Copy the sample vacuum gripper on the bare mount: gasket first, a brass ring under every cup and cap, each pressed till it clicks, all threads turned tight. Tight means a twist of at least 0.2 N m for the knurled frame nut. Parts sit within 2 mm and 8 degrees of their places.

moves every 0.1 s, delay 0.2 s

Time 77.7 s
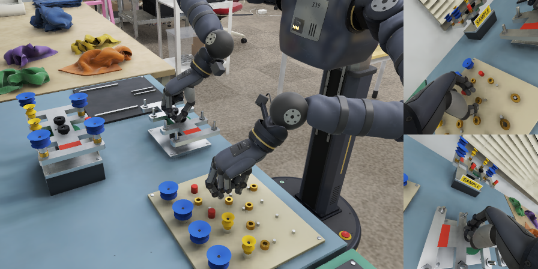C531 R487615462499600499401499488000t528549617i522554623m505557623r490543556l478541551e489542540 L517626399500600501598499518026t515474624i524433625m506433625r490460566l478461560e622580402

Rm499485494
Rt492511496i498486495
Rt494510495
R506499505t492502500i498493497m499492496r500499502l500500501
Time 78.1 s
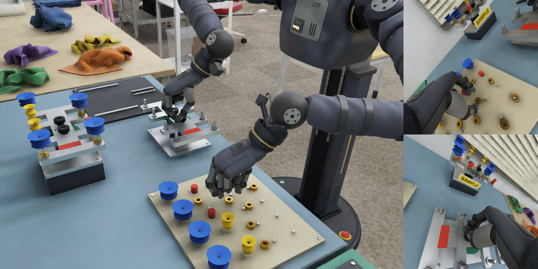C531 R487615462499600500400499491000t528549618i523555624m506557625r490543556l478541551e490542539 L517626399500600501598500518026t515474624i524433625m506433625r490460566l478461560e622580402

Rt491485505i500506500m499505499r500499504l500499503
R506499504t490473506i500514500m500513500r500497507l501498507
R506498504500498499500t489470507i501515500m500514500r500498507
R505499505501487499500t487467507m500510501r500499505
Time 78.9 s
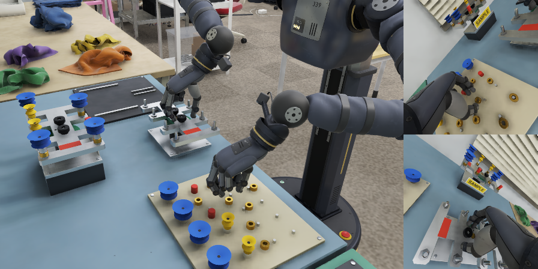C531 R488614464499600500406499467042t513514625i524571625m506572625r490540565l479539559e488541543 L518625400500600500598500518026t515474624i524433625m506433625r490460566l478461560e622580402

R500499500500470500500
R500499500500470500500
R500499501499472500500
R500500501499482500500
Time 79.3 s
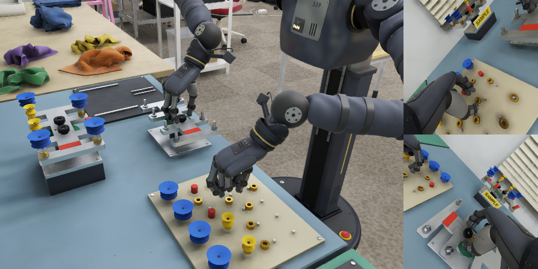C531 R488614463499600501430500429036t514521625i524572625m506572626r490540566l479539559e484540553 L518625400500600500598500518026t515474624i524433625m506433625r490460566l478461560e622580402

R500500500
hold
hold
hold
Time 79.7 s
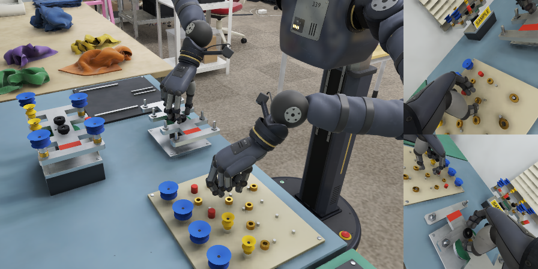C531 R488614463499600500446500416036t514521625i524572625m506572626r490540566l479539559e483540559 L518625400500600500598500518026t515474624i524433625m506433625r490460566l478461560e622580402

hold
hold
hold
R500501500
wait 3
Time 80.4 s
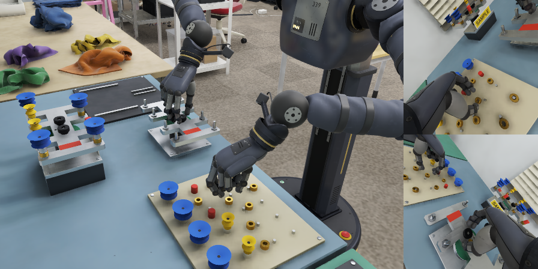C531 R488614463499600500446500416036t514521625i524572625m506572626r490540566l479539559e483540559 L518625400500600500598500518026t515474624i524433625m506433625r490460566l478461560e622580402

R500501500500500499500t501505500i500496501m500494500
R500502499
R500502499t500505500i500495500m500494500
Rt500505500i500493500m500494500
Rt500505500i500493500m500494500
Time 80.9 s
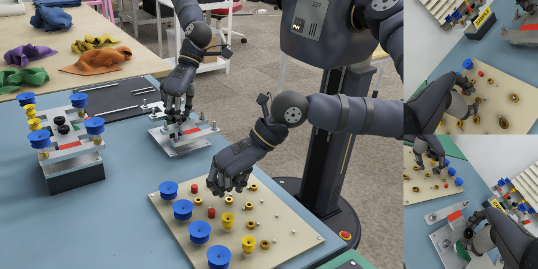C531 R488615463500600500446500416029t515525625i524569626m506567626r490540566l479539559e483540559 L518625400500600500598500518026t515474624i524433625m506433625r490460566l478461560e622580402

Rt500500499i500494500m500494500
Rt500499499i500493499m500499499
Rt500503499i499498499m500497498
Rt501516497i498494498m500492497r500500499l500500499
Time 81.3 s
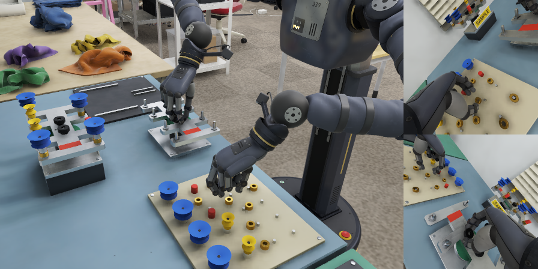C531 R488615463500600500446500416020t515527625i524561626m506563627r490540566l479539559e483540558 L518625400500600500598500518026t515474624i524433625m506433625r490460566l478461560e622580402

Rt502526492i498490496m499488495r500500497l500500497
Rt503526492i498489496m499487495l501500497
Rt503524492m499487494r500500497
Ri498489496r500500497l501501498
